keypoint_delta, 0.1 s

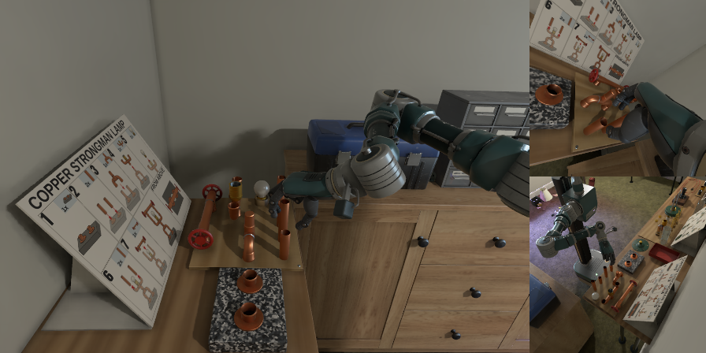R 61 391 562, -21 95 25, -85 -30 42, 42, tips 15 18 125, 24 74 126, 6 74 125, -10 40 66, -22 39 60. Base. Camera 1327, 1 46 89, 100 -3 0

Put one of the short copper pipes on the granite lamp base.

R500513500491496504511503494t500511498i499494499m500494498r500500498l501501498 B500500500
